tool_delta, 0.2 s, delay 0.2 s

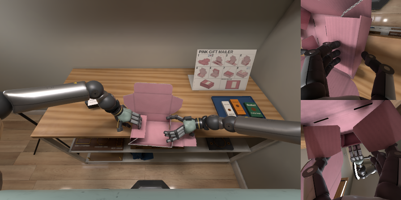R 101 633 324, -93 35 9, -15 -17 -97, 98, tips 0 -59 145, 23 79 144, 0 57 147, -23 57 147. L -96 643 337, 42 91 -2, -91 42 4, 50, tips 0 35 145, 23 -33 146, 0 -33 147, -23 -33 147. Base. Camera 720, 0 78 63, 100 0 0

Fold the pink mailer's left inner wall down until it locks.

R511499504498500504484t500507500i500498501m500491500r500491500 L500508490531503501498t500499500i500501501m500502500r500503499 B500500500
